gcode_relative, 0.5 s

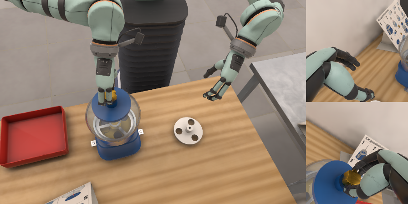R 549 -190 328, -1 0 -100, 97 -26 -1, 29, tips 13 19 104, 18 60 106, 3 59 105. L 554 80 342, -10 -42 -90, -97 23 0, 55, tips 13 -6 105, 18 -73 105, 3 -73 105. Camera 862 -159 825, -48 14 -86, 15 99 8

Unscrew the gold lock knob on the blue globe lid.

T1 G91 G1 X1.0 Y-0.6 Z0.2 A-0.2 B-0.2 C59.0 S13.1
T1 M100 (thumb) 0.7 6.4 -2.4
T1 M100 (index) -0.4 -3.3 -1.0
T1 M100 (middle) -0.3 -2.2 -0.8
T2 G91 G1 X0.2 Y0.0 Z-0.1 A0.0 B0.0 C0.0 S54.7
